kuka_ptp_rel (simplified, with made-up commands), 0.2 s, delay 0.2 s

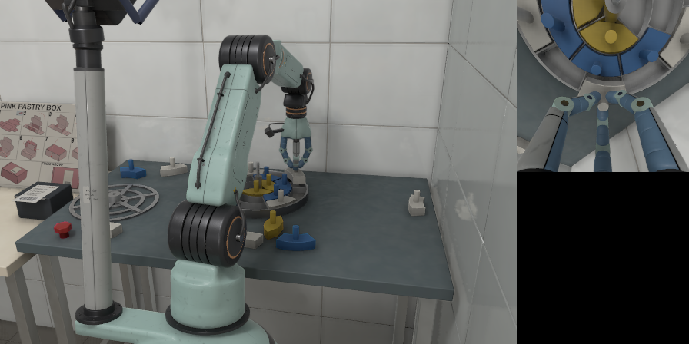R joints 8 22 81 2 66 -20, 526 -76 81, 0 0 -100, 98 19 0, 9, tips 0 -12 147, 11 7 147, -12 7 146. Torso joints 153. Base. Camera -802 -294 600, 90 23 -37, 23 -97 -2

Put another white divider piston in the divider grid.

PTP_REL {A1 0.02, A2 0.44, A3 0.58, A4 0.03, A5 -1.00, A6 -0.08}
GRIP(0.0)
